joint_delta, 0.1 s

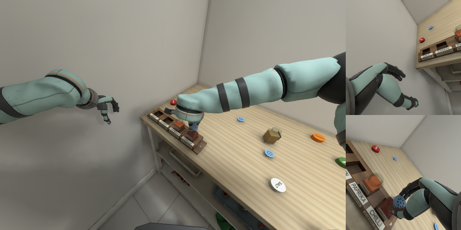R joints 117 40 -102 108 -137 99 -86, 502 -59 117, 0 0 -100, 86 -50 0, 30, tips 13 17 104, 18 59 105, 4 60 105. L joints 71 88 -48 125 96 -87 85, 485 276 178, 0 0 -100, -100 0 0, 57, tips 13 -5 105, 18 -74 106, 3 -74 105. Torso joints 225. Base. Camera 159 7 495, 73 5 -68, 6 -100 -1

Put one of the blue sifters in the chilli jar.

R498499499499498499502486t501515497i499491498m501495498 L500500500500500500500499t500500500i500500500m500499500 B500500500
